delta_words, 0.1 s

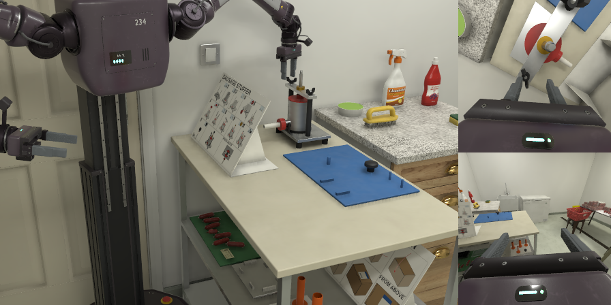R -385 486 1193, 99 14 5, 7 -12 -99, 110. L 243 567 2162, 1 100 -1, -67 0 -74, 50. Base. Camera 821, 0 39 92, 100 0 0

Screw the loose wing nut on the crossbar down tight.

R left 1 near 1 tipaway 0 L left 17 up 3 near 20 tipleft 1 B500500500
